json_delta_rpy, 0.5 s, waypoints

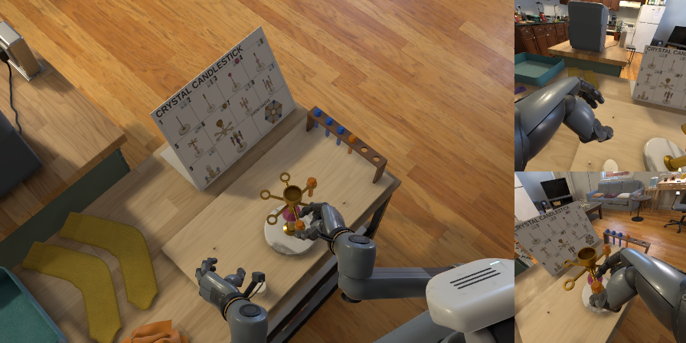R 467 -22 1034, 43 50 -75, 64 -76 -14, 20, tips 16 21 124, 26 71 125, 6 44 73, -13 40 65. L 467 188 1012, 47 -46 -76, -69 -72 1, 50, tips 17 -13 124, 27 -79 125, 6 -80 125, -13 -40 67. Camera 68 270 2229, 43 -20 -88, -48 -88 -4

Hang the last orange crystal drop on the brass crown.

{"right": {"position": {"x": -7.0, "y": -50.7, "z": 35.6}, "rotation": {"roll": 0.0, "pitch": 0.0, "yaw": 1.0}, "grip": 0.23, "thumb": {"thumb_x": 1.0, "thumb_y": -1.3, "thumb_z": 0.0}, "index": {"index_x": 0.0, "index_y": 1.6, "index_z": 0.0}, "middle": {"middle_x": 0.0, "middle_y": 0.0, "middle_z": 1.7}, "ring": {"ring_x": -0.1, "ring_y": 0.6, "ring_z": 1.2}}, "left": {"position": {"x": -0.1, "y": 0.0, "z": 0.1}, "index": {"index_x": -0.4, "index_y": -0.2, "index_z": 0.0}, "ring": {"ring_x": -0.2, "ring_y": 0.0, "ring_z": 0.1}}}
